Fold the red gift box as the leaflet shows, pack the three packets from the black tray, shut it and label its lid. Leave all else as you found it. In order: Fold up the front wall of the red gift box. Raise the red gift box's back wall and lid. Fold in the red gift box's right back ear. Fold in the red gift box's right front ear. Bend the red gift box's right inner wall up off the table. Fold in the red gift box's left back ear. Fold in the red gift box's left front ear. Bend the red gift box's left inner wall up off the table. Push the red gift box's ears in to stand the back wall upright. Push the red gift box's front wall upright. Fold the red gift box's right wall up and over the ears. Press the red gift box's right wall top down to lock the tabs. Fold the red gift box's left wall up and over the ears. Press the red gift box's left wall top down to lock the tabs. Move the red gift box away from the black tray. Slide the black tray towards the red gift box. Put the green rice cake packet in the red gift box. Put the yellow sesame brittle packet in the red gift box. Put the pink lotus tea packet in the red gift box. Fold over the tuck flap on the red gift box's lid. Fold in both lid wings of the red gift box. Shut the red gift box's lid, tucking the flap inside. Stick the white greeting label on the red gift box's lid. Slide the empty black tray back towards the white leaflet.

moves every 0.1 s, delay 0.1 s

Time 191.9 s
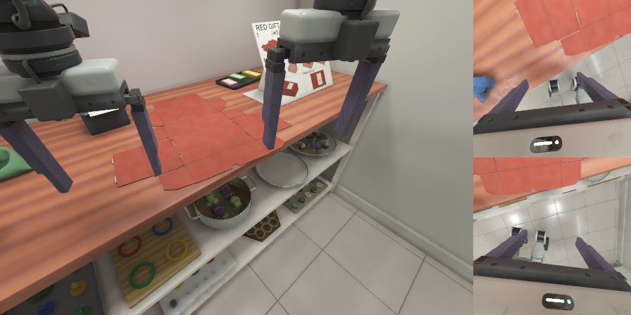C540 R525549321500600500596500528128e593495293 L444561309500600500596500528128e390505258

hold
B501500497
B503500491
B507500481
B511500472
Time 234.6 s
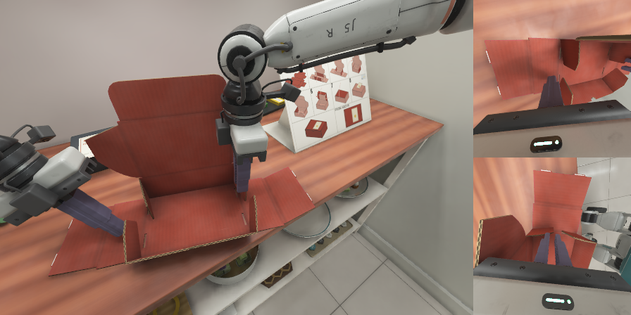C540 R498584326500600503521503402014e568496306 L435592303541591502584462539000e371518239

L454500503497493515500
L454500503497493515500
L454500503498493516500
L457506502498494516500
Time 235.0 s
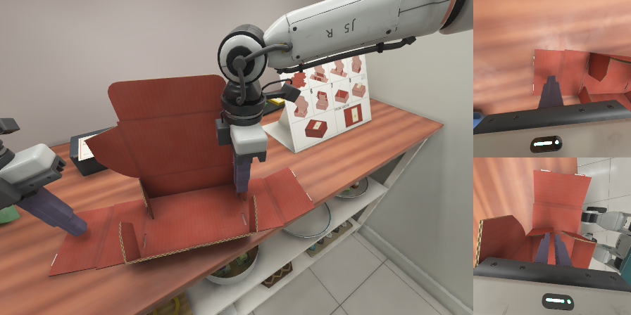C540 R498584325500600503521503402014e568496306 L415592303520598502585482549000e370515235

L463516501498494515500e501502505
L474521501498495512500e500507507
L490517501e500507506
L502510501e500506504
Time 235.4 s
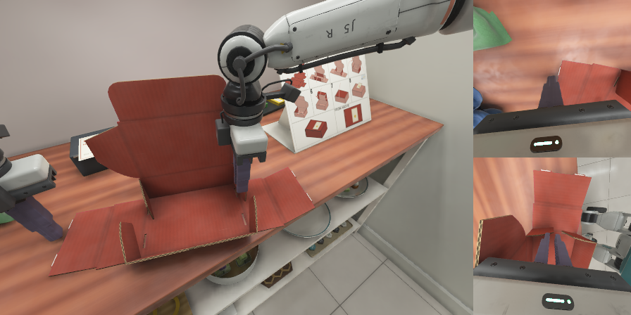C540 R498584325500600503521503402014e568496306 L401598303500600500583500556000e370515236

L505504502e499506503
L505501502e500504503
L505501502500499500500
L506501502
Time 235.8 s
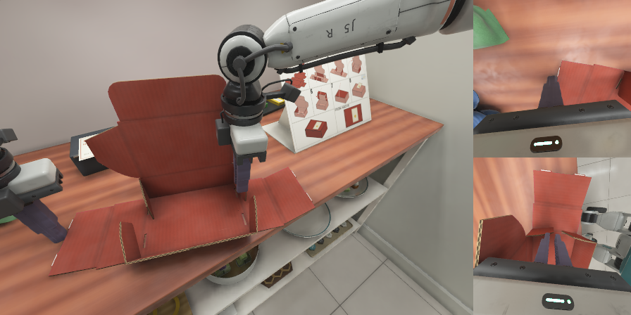C540 R498584326500600503521503402014e568496306 L402600304499600500583500556000e370517238

hold
hold
L505498502
L504495501
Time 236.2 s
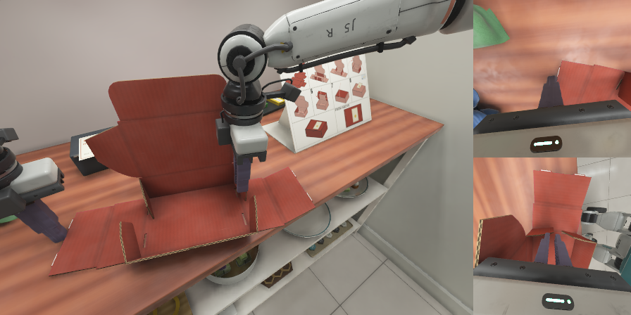C540 R498584326500600503521503402014e568496306 L402600304498600500582501557000e371517238

L505491501
L506488501
L508486502
L509485503
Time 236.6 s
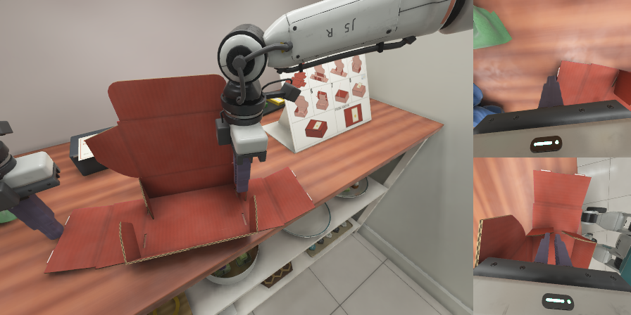C540 R498584325500600503521503402014e568496306 L403595304499600500582501557000e371516238

L511483503
L514482504
L517483505
L519484505
